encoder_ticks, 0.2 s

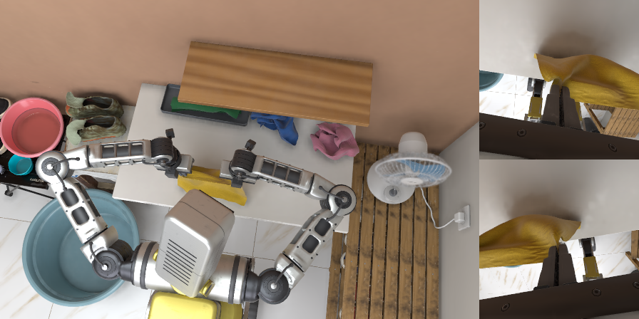R joints 93 34 -78 116 -82 93 83, 366 -64 997, 3 14 -99, 1 -99 -14, 3. L joints 118 42 -106 119 -69 75 73, 365 109 996, 2 -14 -99, 0 -99 14, 3. Torso joints 372. Base. Camera -19 -168 2320, 32 7 -94, 16 -99 -2
3108,2431,1165,3368,1113,3109,2994,3,3387,2527,847,3405,1260,2906,2879,3,372,0,0,2048

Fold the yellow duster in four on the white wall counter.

3093,2426,1151,3331,1078,3097,2956,4,3364,2514,836,3371,1225,2891,2859,4,372,0,0,2048
